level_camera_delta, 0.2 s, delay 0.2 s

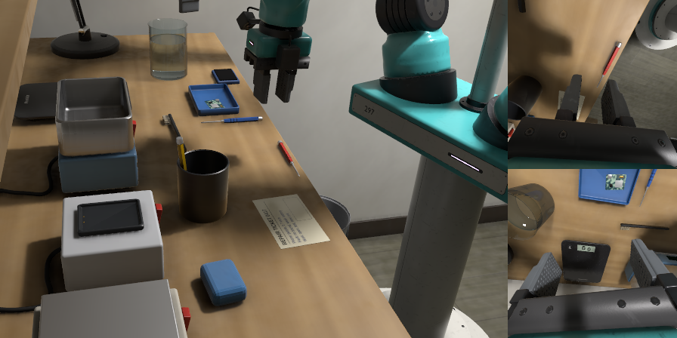R -135 295 1151, 0 100 0, 54 0 -84, 94. L 50 384 920, -6 100 -2, 92 7 38, 30. Camera 1358, 3 50 86, 100 -5 0

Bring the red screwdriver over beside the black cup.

R500500500 L518528546473514486500
